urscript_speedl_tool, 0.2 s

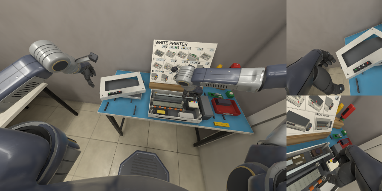R 277 477 354, 1 100 -5, 91 1 41, 21, tips 15 21 124, 15 71 125, 7 43 74, -10 40 66, -21 39 60. L -271 359 379, 4 100 4, 24 2 -97, 68, tips 15 -5 124, 21 -88 126, 3 -88 126, -12 -88 122, -27 -90 109. Base. Camera 1431, 0 80 60, 100 0 0

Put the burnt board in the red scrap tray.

speedl(in_tool([0.133, 0.036, 0.015, -0.04, 0.01, -1.08]), a=5) # right
rq_move(248) # right
set_thumb([0.003, 0.034, -0.008]) # right
set_index([0.005, -0.035, -0.007]) # right
set_middle([-0.002, 0.000, -0.012]) # right
set_ring([0.001, -0.001, -0.009]) # right
set_little([0.002, 0.000, -0.007]) # right
speedl(in_tool([0.001, 0.002, -0.001, 0.00, 0.00, 0.00]), a=5) # left
rq_move(74) # left
set_thumb([0.000, 0.000, 0.000]) # left
set_index([0.000, 0.000, 0.000]) # left
set_middle([0.000, 0.000, 0.000]) # left
set_ring([0.000, 0.000, 0.000]) # left
set_little([0.000, 0.000, 0.000]) # left
set_base([0.000, 0.000, 0.00])
